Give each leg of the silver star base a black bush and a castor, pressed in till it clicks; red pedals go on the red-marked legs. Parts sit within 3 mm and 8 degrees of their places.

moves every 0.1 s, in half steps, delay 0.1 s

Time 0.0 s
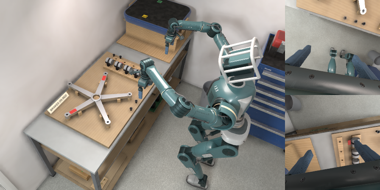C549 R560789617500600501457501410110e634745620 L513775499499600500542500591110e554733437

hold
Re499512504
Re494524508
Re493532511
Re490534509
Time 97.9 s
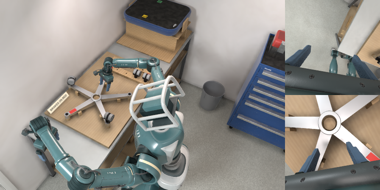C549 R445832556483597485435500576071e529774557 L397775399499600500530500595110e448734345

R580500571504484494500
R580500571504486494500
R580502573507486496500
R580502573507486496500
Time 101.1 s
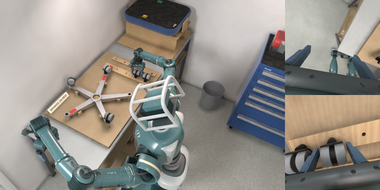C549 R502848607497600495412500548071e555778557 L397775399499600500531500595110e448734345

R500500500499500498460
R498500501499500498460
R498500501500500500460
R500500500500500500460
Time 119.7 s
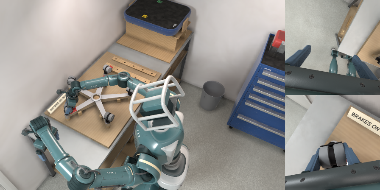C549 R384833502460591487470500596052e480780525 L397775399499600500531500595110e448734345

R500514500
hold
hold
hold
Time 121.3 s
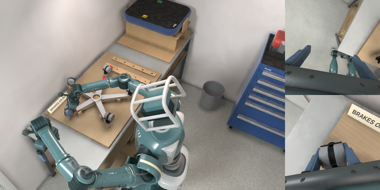C549 R384838502457589487472500596052e480783525 L397775398499600500530500595110e448734345

R497526499495498497500
R498516501497498497500
R500508500501498496500
R502500499503498495500
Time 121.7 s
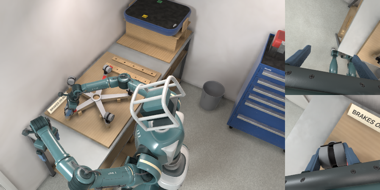C549 R384838502457589487472500596052e480783525 L397775399499600500530500595110e448734345

R502494499
R502490499
R502490499503498495500
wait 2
R502492499
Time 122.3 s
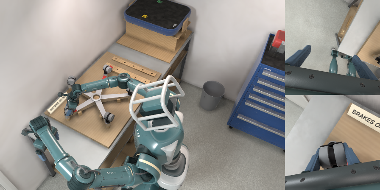C549 R384838502458590488471500596052e480783526 L397775399500600500530500595110e448734345

R502496499
R502498499
R502500499501498496517
hold
hold
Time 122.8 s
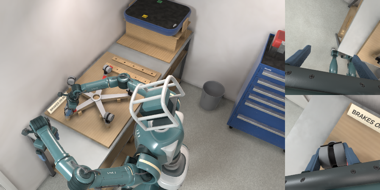C549 R384838502458590488472500596053e480783525 L397775399499600500531500595110e448734345

hold
R503502501501500497511
R502488499
R502472499
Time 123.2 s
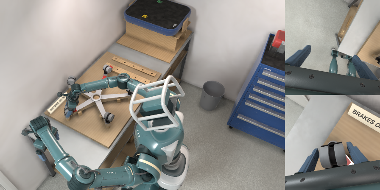C549 R384838502459591488471500596078e480782525 L397775399499600500530500595110e448734345

R502454499
R503440501
R504422499
R512414498
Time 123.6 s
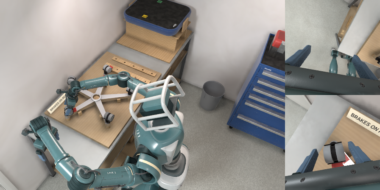C549 R384829502459591488471500596080e480778525 L397775399499600500530500595110e448734345

R526416496
R541428495
R558448492
R574464489
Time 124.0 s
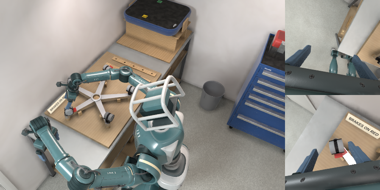C549 R389812501459591488471500596080e483770529 L397775399499600500530500595110e448734345

R589482488
R597492488e564490555
R597500488e562492547
R591502487e557498540
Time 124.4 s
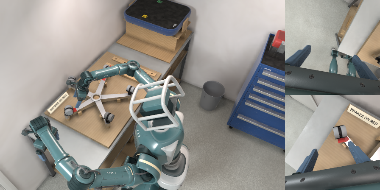C549 R407807498459590488471499596080e495767541 L397775399500600500531500595110e448734345

R578504487e548500531
R564502490
R553502493
R542500495
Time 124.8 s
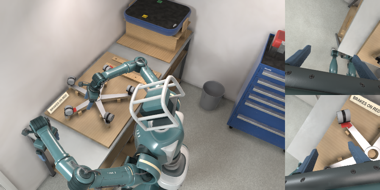C549 R424807496459590488471500596080e505766548 L397775399499600500531500595110e448734345

R530500495
R520502496
hold
hold
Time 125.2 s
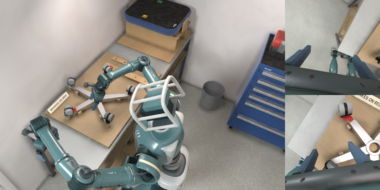C549 R431807495459591488471500596080e510767550 L397775399499600500530500595110e448734345

R500500500
hold
hold
hold
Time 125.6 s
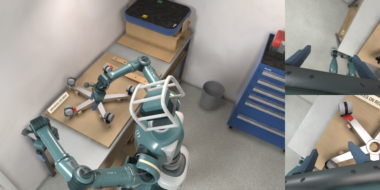C549 R431807495460591488471500596080e510767550 L397775399499600500530500595110e448734345

hold
hold
hold
hold
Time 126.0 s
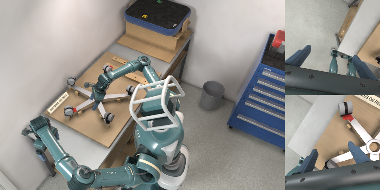C549 R431807495460591488471500596080e510767550 L397775399499600500531500595110e448734345

done
